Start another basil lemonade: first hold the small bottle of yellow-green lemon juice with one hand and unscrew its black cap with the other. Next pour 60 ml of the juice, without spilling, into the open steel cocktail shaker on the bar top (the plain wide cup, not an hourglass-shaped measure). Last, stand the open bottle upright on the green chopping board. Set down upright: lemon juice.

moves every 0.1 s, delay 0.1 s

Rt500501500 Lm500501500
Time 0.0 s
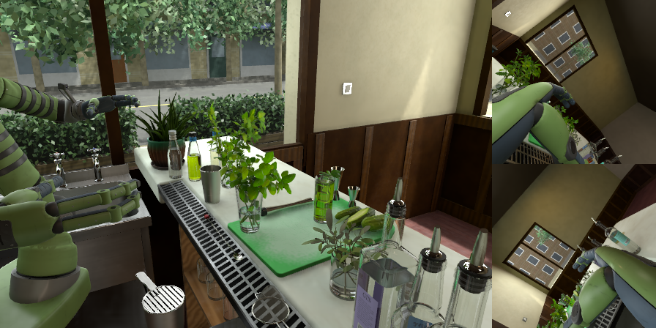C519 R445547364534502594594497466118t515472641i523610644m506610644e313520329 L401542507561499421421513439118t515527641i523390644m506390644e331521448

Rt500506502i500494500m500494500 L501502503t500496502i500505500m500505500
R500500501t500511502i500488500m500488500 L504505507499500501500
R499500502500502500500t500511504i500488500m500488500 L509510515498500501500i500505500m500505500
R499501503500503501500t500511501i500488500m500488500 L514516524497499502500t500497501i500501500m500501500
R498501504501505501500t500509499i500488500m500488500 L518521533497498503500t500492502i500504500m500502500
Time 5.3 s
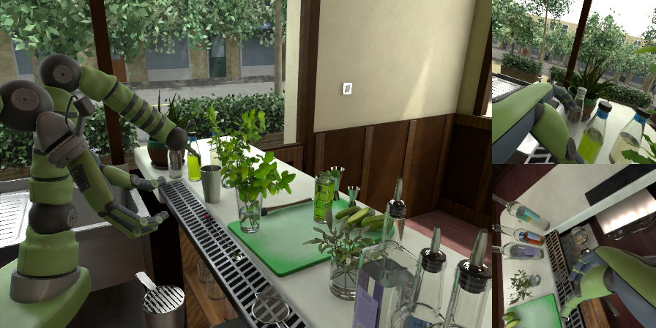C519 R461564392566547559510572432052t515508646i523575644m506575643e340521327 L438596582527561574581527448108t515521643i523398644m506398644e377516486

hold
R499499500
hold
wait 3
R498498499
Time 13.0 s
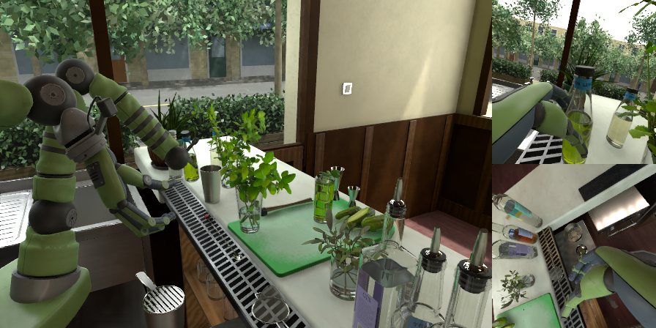C519 R464566397564552557500574433052t515508646i523575644m506575643e350523327 L443607575530560574572536441058t513493647i523418644m506422644e379519500

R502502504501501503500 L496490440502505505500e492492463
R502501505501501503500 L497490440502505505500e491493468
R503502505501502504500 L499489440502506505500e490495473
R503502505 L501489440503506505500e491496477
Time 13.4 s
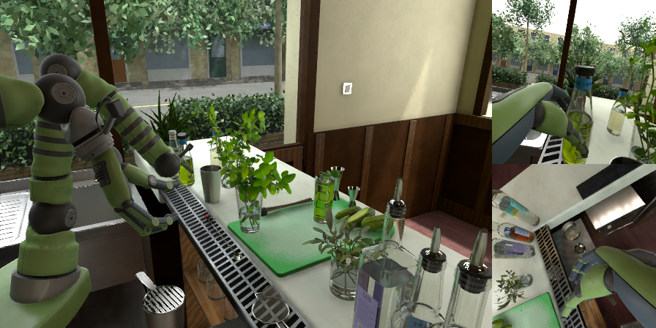C519 R465567398562553557497575433052t515508646i523575644m506575643e354524328 L442604555531560574566542438058t515493647i523418644m506422644e377516487

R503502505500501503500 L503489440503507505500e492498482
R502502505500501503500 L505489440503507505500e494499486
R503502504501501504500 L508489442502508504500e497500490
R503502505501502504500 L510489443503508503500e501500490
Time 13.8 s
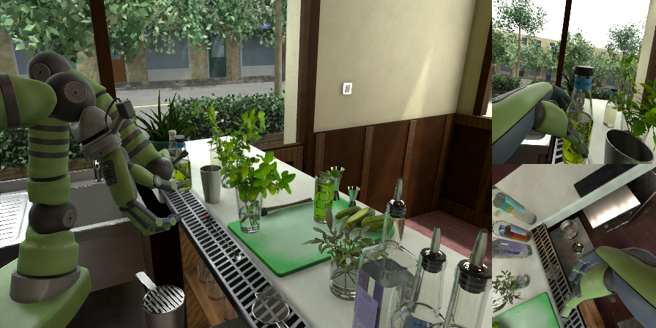C519 R466569400561556556493575434052t515508646i523575644m506575643e358525329 L443601535533559573559548435058t515493647i523418644m506422644e374515480

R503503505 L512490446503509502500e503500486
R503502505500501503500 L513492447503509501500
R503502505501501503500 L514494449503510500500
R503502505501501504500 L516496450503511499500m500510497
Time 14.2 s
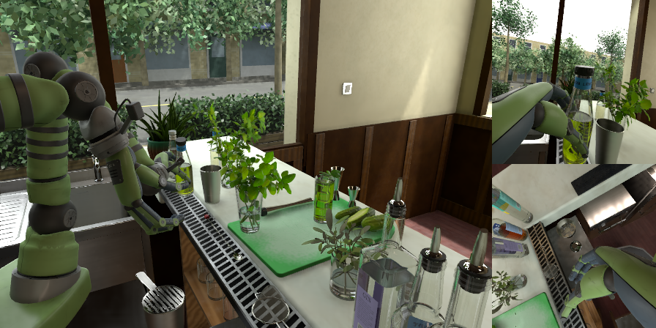C519 R468570402560558555489575435052t515508646i523575644m506575643e362527330 L448598516539558572551552431058t515493647i523418644m506422644e374514475

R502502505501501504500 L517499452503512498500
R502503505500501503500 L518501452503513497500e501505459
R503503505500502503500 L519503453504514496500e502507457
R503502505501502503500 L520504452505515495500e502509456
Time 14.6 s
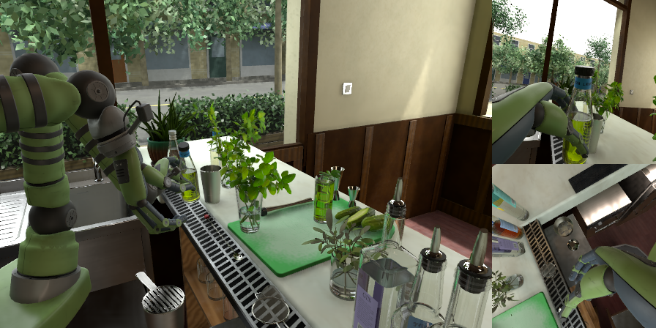C519 R469571403558560555484575435052t515508646i523575644m506575643e367528331 L454598500549554569542554427058t515493647i523418644m505422644e374515461

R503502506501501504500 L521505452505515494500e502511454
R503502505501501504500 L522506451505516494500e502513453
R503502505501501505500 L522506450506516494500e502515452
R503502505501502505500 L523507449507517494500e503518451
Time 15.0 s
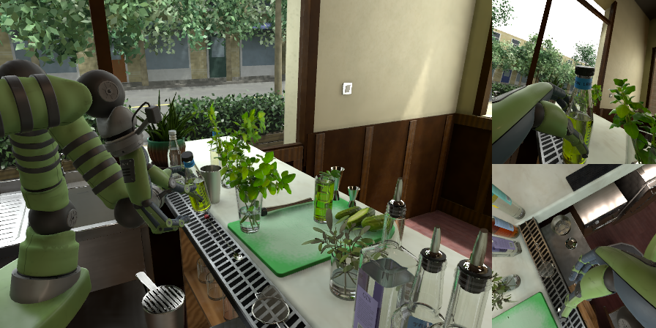C519 R470572405556562555480574436052t515508646i523575644m506575643e370530333 L463599483563547562533556424058t515493647i523418644m505422644e375519445

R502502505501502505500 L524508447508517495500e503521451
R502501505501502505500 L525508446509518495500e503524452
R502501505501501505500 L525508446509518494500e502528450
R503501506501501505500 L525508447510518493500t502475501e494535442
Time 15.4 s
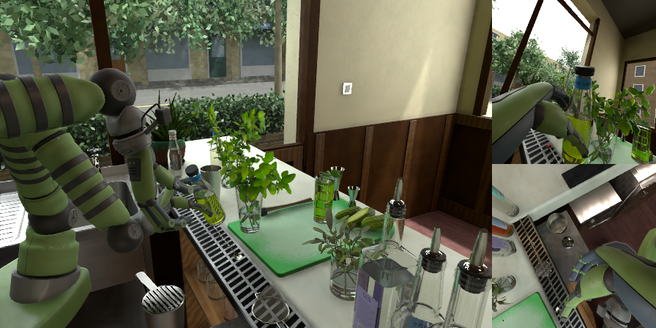C519 R471573406553565554474574438052t515508646i523575644m506575643e375531335 L472602465577537552522561424058t515493647i523418644m505422644e376525428

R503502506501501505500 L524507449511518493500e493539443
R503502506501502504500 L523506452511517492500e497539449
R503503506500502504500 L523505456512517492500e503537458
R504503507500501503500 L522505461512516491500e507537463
